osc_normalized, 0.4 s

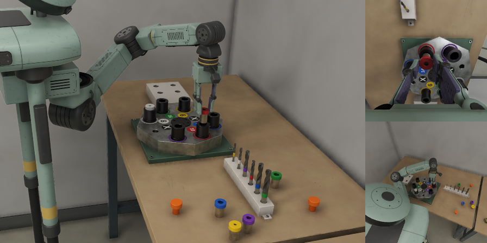R 627 -122 167, 0 0 -100, -98 19 0, 31. Base. Camera -100 -1281 787, 44 78 -44, 88 -46 5

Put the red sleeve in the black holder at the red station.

[0.000, -0.004, -0.070, 0.000, 0.000, 0.000, 1.00, 0.000, 0.000, 0.000]
